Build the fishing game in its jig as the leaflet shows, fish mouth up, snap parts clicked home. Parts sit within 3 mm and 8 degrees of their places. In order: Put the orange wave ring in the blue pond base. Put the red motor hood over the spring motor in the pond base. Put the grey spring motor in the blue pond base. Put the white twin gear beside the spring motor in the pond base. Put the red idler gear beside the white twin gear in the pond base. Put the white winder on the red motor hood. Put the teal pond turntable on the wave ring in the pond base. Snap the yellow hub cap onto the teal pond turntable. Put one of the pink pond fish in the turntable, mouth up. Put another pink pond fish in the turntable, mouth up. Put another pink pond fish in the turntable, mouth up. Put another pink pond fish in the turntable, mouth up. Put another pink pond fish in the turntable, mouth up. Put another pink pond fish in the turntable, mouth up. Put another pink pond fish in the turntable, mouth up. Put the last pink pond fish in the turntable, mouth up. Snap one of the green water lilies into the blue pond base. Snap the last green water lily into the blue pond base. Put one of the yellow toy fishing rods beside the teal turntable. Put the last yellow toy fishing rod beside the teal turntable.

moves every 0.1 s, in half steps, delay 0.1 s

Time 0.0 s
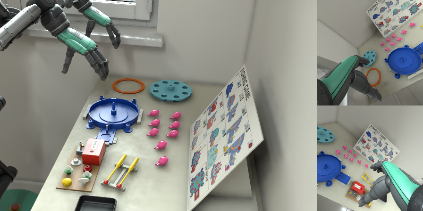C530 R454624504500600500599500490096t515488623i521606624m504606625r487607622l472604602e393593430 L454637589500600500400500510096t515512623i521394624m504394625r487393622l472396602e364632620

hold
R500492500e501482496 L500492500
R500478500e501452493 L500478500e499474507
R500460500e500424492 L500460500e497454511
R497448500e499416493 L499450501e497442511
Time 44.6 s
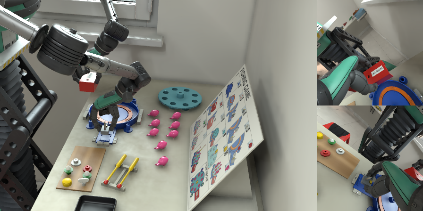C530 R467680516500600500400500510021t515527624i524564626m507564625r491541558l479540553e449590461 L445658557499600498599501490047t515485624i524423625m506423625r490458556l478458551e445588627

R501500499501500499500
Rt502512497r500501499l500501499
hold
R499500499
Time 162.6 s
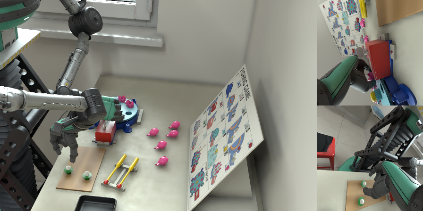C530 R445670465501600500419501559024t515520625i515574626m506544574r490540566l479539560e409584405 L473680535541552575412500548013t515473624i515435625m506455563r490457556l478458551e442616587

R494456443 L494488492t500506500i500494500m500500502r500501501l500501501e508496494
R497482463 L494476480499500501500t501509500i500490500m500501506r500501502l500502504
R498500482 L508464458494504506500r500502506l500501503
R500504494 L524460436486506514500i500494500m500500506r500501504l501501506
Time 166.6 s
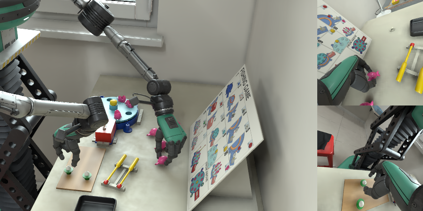C530 R445678469501600500419501559019t515523624i516571625m506543574r490540566l479539560e413590410 L512687484486598489442501582011t516473624i515437624m507456570r490459562l479460556e455604565

L483444517499512493500m500500497r500500497l500500498
L462428536500524486500
L435436560501538476500t500490497i501508498m500500497r500499497l500499498
L417452578501546470500
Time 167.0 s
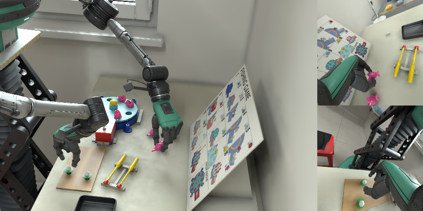C530 R445678469501600501419500559019t515523624i516571625m506543574r490540566l479539560e413590410 L508676489493599491452505588011t515472624i515437624m507456566r490459558l479460553e457603579

L405472588501552467500e473482636
L403482590501554467500t501490498m500499498r499499499l500499499e468472626
L403490593501552467500e461464616
L403492593501552467500
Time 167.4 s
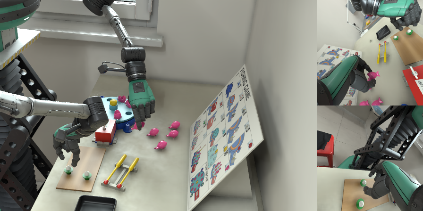C530 R445678469501600501419500559019t515523624i516571625m506543574r490540566l479539560e412590410 L492670505512599491483511598011t515472624i515436624m507456564r490458557l478459552e451600607

L403494593501552467500
L405498591503552469500
L413506586501550470500
L426514573501544473500
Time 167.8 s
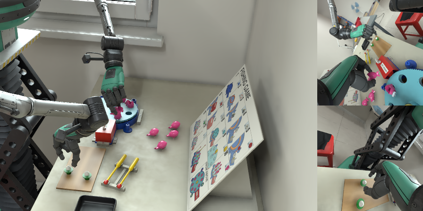C530 R445678469501600500419501559019t515523624i516571625m506543574r490540566l479539560e413590410 L471668526533593482527509596011t515472624i515436624m507455563r490458556l478458551e442590628

L454522547500532480500
L479526521500520489500
L496520507501510496500
L500510500501504499500
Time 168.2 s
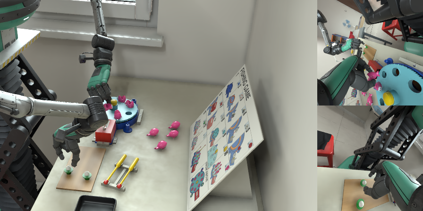C530 R445678469501600500419501559019t515523624i516571625m506543574r490540566l479539560e413590410 L463672535540588475546505589011t515472624i515436624m507455563r490458556l478458551e437584635

hold
hold
hold
L494508500
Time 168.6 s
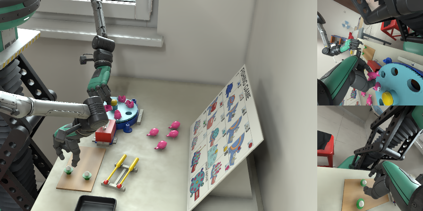C530 R445678469501600500419501559019t515523624i516571625m506543574r490540566l479539560e413590410 L463673535540588474547504588011t515472624i515436624m507455563r490458556l478458551e437585635

L492516500500500497500
L496518501499500496500
L500516503499500493500
L499514507491500483500
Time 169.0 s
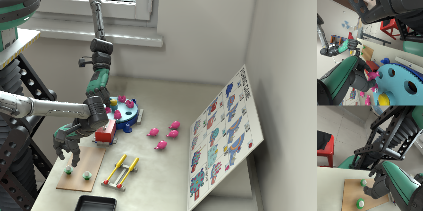C530 R445678469501600500419501559019t515523624i516571625m506543574r490540566l479539560e413590410 L462676535542587474547504588011t515472624i515436624m507455563r490458556l478458551e437586635

L496510510484500473500
L492508511481500468500
L490508510480500463500
L489510509480500463500
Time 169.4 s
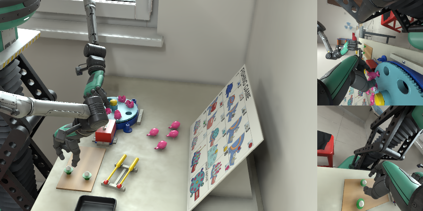C530 R445678469501600500419501559019t515523624i516571625m506543574r490540566l479539560e413590410 L462678536557574465548504588011t515472624i515436624m507455563r490458556l478458551e432588636

L489510509481500465500
L490508504483500469500
L490506504486500475500
L493504501491500483500
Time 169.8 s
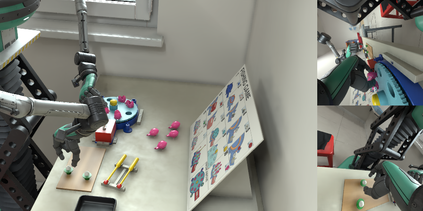C530 R445678469501600500419501559019t515523624i516571625m506543574r490540566l479539560e413590410 L460678537573553457548504587011t515472624i515436624m507455563r490458556l478458551e425592637

L496504501494500489500
L500502500497500494500
hold
hold
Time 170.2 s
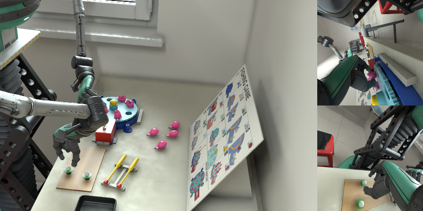C530 R445678469501600500419501559019t515523624i516571625m506543574r490540566l479539560e413590410 L460679537577546455548504587011t515472624i515436624m507455563r490458556l478458551e424594637

hold
L500502500t501495499i501504499
Lt500499500i500501500
Lt500501500i500499500
Lt500502500i500498500
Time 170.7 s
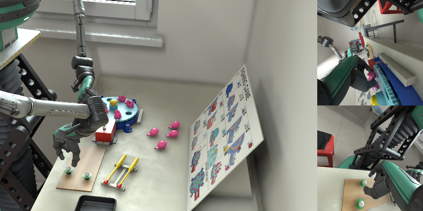C530 R445678469501600500419501559019t515523624i516571625m506543574r490540566l479539560e413590410 L460679537576547455548504587012t515473624i515435625m507455563r490458556l478458551e424594636

Lt500502500i500498500
L499498501t500503500i500497500
L493488504t500508500i500491500m500501504r500501502l500501501
L489470509t500509500i500491500m500502507r500502506l501503503
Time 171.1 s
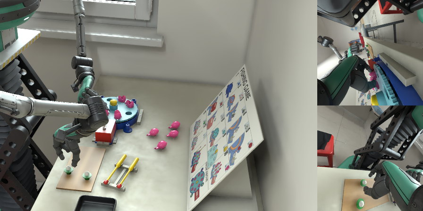C530 R445678469501600500419501559019t515523624i516571625m506543574r490540566l479539560e413590410 L459679537576547455548504587017t515476624i515432625m507455563r490458556l478458551e424594636

L503442506501496510500i500493501m500502507l501502505e495458525
L521422501503490517500m500500506e495450528
L530436496503490517500i500498500m500499504r500500502l500500502
L527468493503494514500i500499500m499499503r500500502l500500502
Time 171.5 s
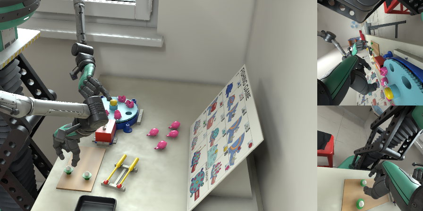C530 R445678469501600500419501559019t515523624i516571625m506543574r490540566l479539560e413590410 L461667539575553459544506589028t514484624i515423626m507457572r490460562l479461556e422587641

L528486491502494513500r500500502
L528490491501494510500m500500501r500500502l500500502
L527490493503494511500r500500502
L525488491500494511500l501500501
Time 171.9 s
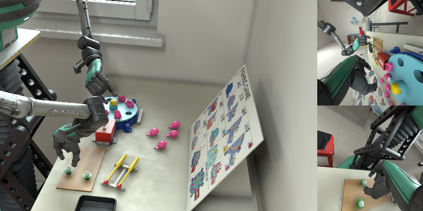C530 R445678469501600500419500559019t515523624i516571625m506543574r490540566l479539560e413590410 L467664537571560463540508591030t514484624i515422626m506457574r490460565l478461558e422586642

L524484487499494513500l501500501e521496496
L527488490503494511500e548478491
L531488494503492511500e556468491
L534490494503490514500e558466487
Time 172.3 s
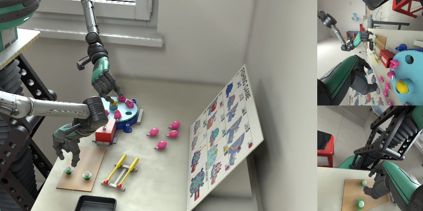C530 R445678469501600500419501559019t515523624i516571625m506543574r490540566l479539560e412591410 L472662535567566467536511593030t515484624i515422626m506457574r490460566l479461560e426585640

L542494488503490520500e566466478
L554492485504488524500e576460468
L562492485506486525500
L564492484506486525500
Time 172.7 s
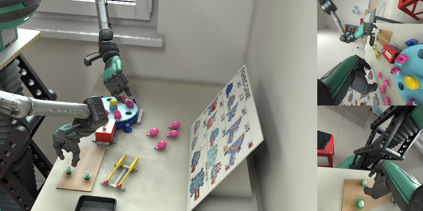C530 R445678469501600500419501559019t515523624i516571625m506543574r490540566l479539560e413590410 L481661533559576473527513596030t515484624i515422626m506457574r490460566l479461560e440578636

L580496475506482534500
L611504467507476547500
L631514464509472554500
L631528464509472554500
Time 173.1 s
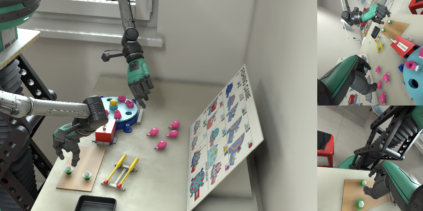C530 R445678470501600500419501559019t515523624i516571625m506543574r490540566l479539560e412590410 L499663528538591485510513599030t515484624i515422626m506457574r490460566l479461560e459566621

L610544468510474549500
L583556475509478542500e525560395
L559562483507480538500e505580407
L534558491506484528500e494580429
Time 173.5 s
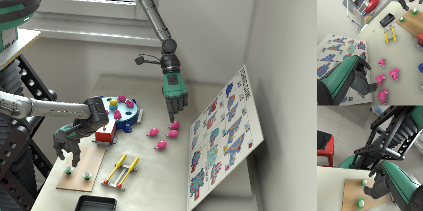C530 R445678469501600500419500559019t515523624i516571625m506543574r490540566l479539560e413590410 L518671523510599495491506599030t515484624i515422626m506457574r490460566l479461560e471568595

L518542496504488518500e488562449
L507530501501492510500e490540473
L501514501e496520490
L499506501500500500500e497510500
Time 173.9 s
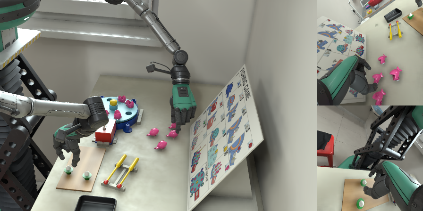C530 R445678469501600500419501559019t515523624i516571625m506543574r490540566l479539560e413590410 L523681521493600498482501598030t515484624i515422626m506457574r490460566l479461560e469582583

hold
hold
hold
L497512503501492501500t501496500i500505500
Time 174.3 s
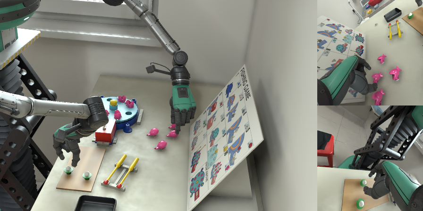C530 R445678469501600500419501559019t515523624i516571625m506543574r490540566l479539560e413590410 L522681521494600498482501598030t515484624i515422626m506457574r490460566l479461560e468583583

L496526504501486501500t501495500
L496534501500488500500t500495500i500505500e487530502
L499530501t500496500i500505500e483536494
L499520501t500496500i500505500e489526494
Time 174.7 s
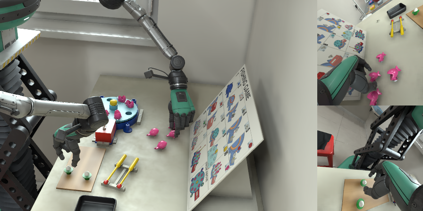C530 R445678469501600501419501559019t515523624i516571625m506543574r490540566l479539560e413590410 L522686522493600498475500597022t515479624i515428626m506457574r490460566l479461560e467586583

Lt500496500i500506500
Lt500496500i500506500
Lt500496500i500506500
Lt500499500i500501500
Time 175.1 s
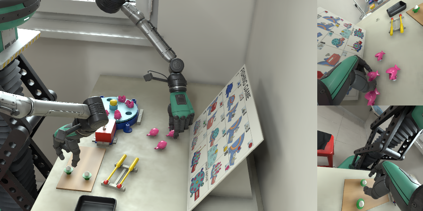C530 R445678469501600501419500559019t515523624i516571625m506543574r490540566l479539560e412591410 L522688522493600498475500597015t515475624i515434626m506457574r490460566l479461560e466589582

Lt500496499i500505498
Lt500492498i501509497m500500497r500500497l500500498
Lt501489497i502512496l501500497
Li501510497m500500497r500500497
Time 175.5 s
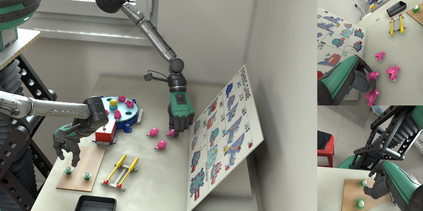C530 R445678469501600500419501559019t515523624i516571625m506543574r490540566l479539560e412590410 L522688522493600498475500597013t515474624i515437625m506456573r490460565l479461559e466589582

Lt500489498i501509498m500500497r500500497l501499497
Lm500500497r500500497
L500498500m500500497r500500497l500500498
L499486501m500500497r500499497l500500498
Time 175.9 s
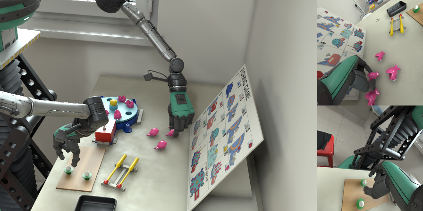C530 R445678469501600500419501559019t515523624i516571625m506543574r490540566l479539560e412590410 L522688522493600498475500597011t515473624i515437625m507456569r490460561l479460555e466589583

L494470503500502500500e506478534
L479444507499508493500t501490497m500500497r500499497l500499498e508458572
L459424513498516484500e506436596
L428424525497524477500e497424606
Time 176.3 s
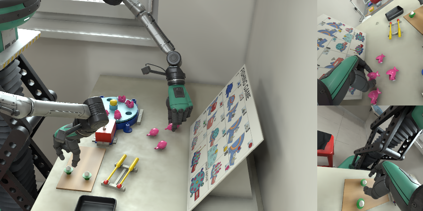C530 R445678469501600501419500559019t515523624i516571625m506543574r490540566l479539560e412591410 L520682522495600498477501597011t515473624i515437625m507456566r490459558l479460553e467584590

L400440533496530473500m500499498r500499499l500499499e481428608
L380460539496534470500e471438598
L372476542496534470500e465448584
L370486541494534469500r499499499e468454564
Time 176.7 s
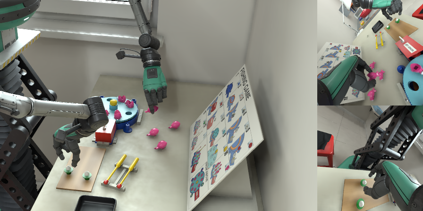C530 R445678469501600501419500559019t515523624i516571625m506543574r490540566l479539560e413591410 L499668530517598493501507600011t515473624i515437625m507455563r490458557l478459551e464569612

L367494541494536469500e475452545
L370500541496536470500e473466541
L379502541497532472500e452500560
L386514539497530475500e433536571
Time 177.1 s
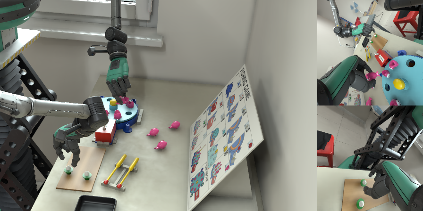C530 R445678469501600501419500559019t515523624i516571625m506543574r490540566l479539560e413590410 L473666538536592482527508596012t515473624i515437625m507455563r489457556l478459551e458559623

L393526538497530475500e417556573
L422532527497526477500e423558556
L459532516498516484500e439554533
L489524506499508493500e465536516
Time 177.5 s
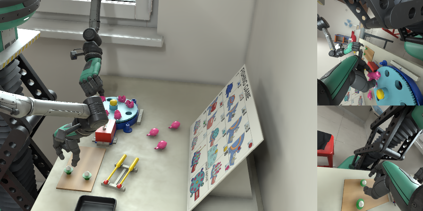C530 R445678470501600500419501559019t515523624i516571625m506543574r490540566l479539560e413590410 L455670544547584472545504589012t515473624i515437625m507455563r489457556l478459551e443568636

L499514501500504497500e483520506
L501506499e496508501
Le500502500
hold
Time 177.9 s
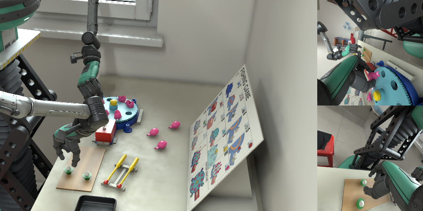C530 R445678469501600501419500559019t515523624i516571625m506543574r490540566l479539560e412590410 L455673544548582471547503588012t515473624i515437625m507455563r489457556l478459551e438573638

hold
hold
L497506497
L496514496499502499500
L497518497
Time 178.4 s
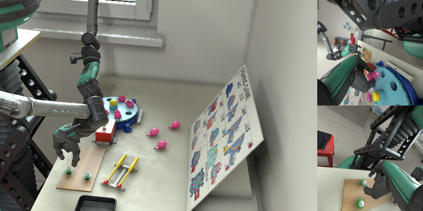C530 R445678469501600500419501559019t515523624i516571625m506543574r490540566l479539560e412591410 L454674544548583471547504588012t515473624i515437625m507455563r489457556l478459551e439574638

L499516501499500496500
L500510503496498490500
L499506507491500486500
L497504509490500485500e479510507
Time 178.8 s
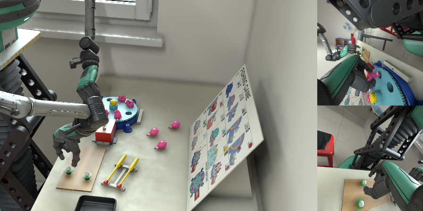C530 R445678469501600500419501559019t515523624i516571625m506543574r490540566l479539560e412591410 L454677544552579469547503588011t515473624i515437625m507455563r489457556l478459551e435579639

L496502504489500483500e490506501
L494506506487500476500
L494508506484500468500
L489510506481500465500
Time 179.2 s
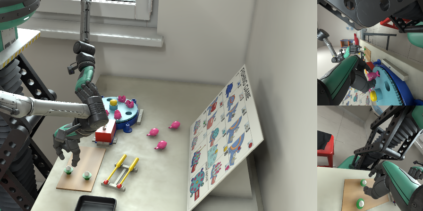C530 R445678469501600500419501559019t515523624i516571625m506543574r490540566l479539560e413590410 L454677545564568463548504588011t515473624i515437625m507455563r489457556l478459551e432580640

L487510504481500468500
L490508504486500475500
L494504503493500485500
hold
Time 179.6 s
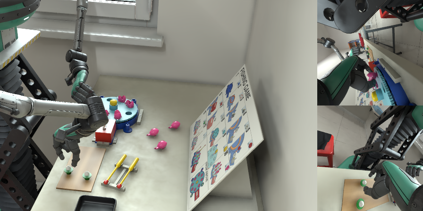C530 R445678469501600500419501559019t515523624i516571625m506543574r490540566l479539560e413590410 L452678546576548456548504588011t515473624i515437625m507455563r489457556l478459551e430585638

L500500500499500499500
hold
hold
L500502500t501492498i501507498
Lt500497499i500503499
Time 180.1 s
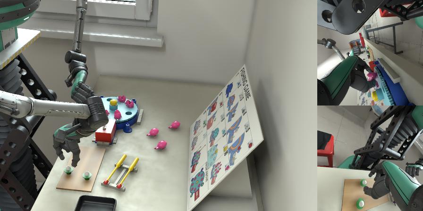C530 R445678469501600500419501559019t515523624i516571625m506543574r490540566l479539560e413590410 L452679546576547456548505588011t515473624i515437625m507455563r489457556l478459551e430586638

L500502500t500501500i500499500
Lt500501500i500499500
Lt500502500i500498500
L497498500t500502500i500498500
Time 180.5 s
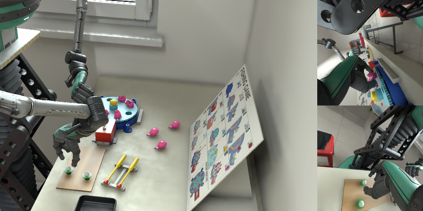C530 R445678469501600500419501559019t515523624i516571625m506543574r490540566l479539560e413590410 L452679546576547456548505588014t515474624i515436625m507455563r489457556l478459551e430587638

L493488504t500505500i500494500m500500501r500500501l500500501
L493474507t500510500i500488500m500501505r500500503
L520456506t500507500m500502507r500501503l501502505
L551446500500498500500m500501507r500502507l501501503
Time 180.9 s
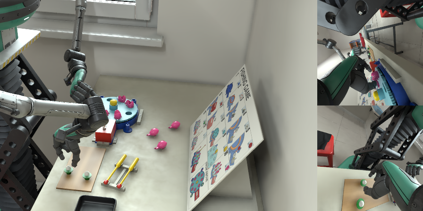C530 R445678469501600500419501559019t515523624i516571625m506543574r490540566l479539560e413590410 L451677546576547456548505588020t515478624i515431625m507455563r490458557l478458552e429585639

L581454489500488500500m499500506l501502504
L597470481503478503500r500500503l501502503
L586484481506474511500r500500502
L566490487507476521500m500500501r500500502l500500502
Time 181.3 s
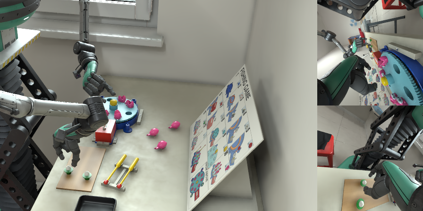C530 R445678469501600500419501559019t515523624i516571625m506543574r490540566l479539560e413590410 L466668545579548462541504591029t515483624i515423625m506457573r490460564l479461557e429580641

L554492488510480527500
L551492488509480528500e532492487
L556492485506478531500l500499501e561476475
L566496484506474537500e583460461
